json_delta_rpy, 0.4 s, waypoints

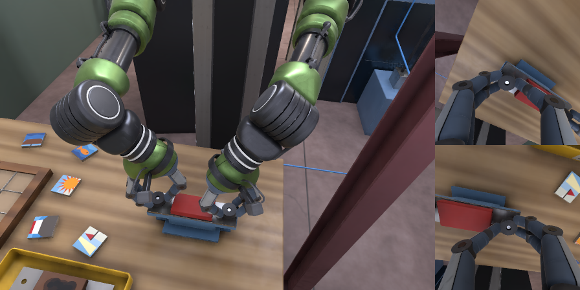R 478 -200 77, 0 0 -100, 6 -100 0, 20, tips 0 -18 145, 12 18 146, -12 19 146. L 512 -60 76, 0 1 -100, 27 -96 -1, 21, tips 0 20 145, 12 -17 146, -12 -19 146. Base. Camera 788 -119 558, -68 7 -73, 7 100 4

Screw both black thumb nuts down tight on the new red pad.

{"right": {"position": {"x": 2.1, "y": -1.8, "z": 0.1}, "rotation": {"roll": 0.3, "pitch": -0.2, "yaw": -55.1}, "grip": 0.04, "thumb": {"thumb_x": 0.0, "thumb_y": 12.0, "thumb_z": -4.0}, "index": {"index_x": 0.0, "index_y": -7.1, "index_z": -1.9}, "middle": {"middle_x": 0.0, "middle_y": -9.8, "middle_z": -3.0}}, "left": {"position": {"x": -2.3, "y": -0.6, "z": 0.0}, "rotation": {"roll": -0.3, "pitch": 0.7, "yaw": -55.1}, "grip": 0.04, "thumb": {"thumb_x": 0.0, "thumb_y": -11.5, "thumb_z": -4.3}, "index": {"index_x": 0.0, "index_y": 6.0, "index_z": -2.0}, "middle": {"middle_x": 0.0, "middle_y": 9.0, "middle_z": -2.9}}, "base": {"forward": 0.1, "left": 0.1, "turn_left": 0.0}}
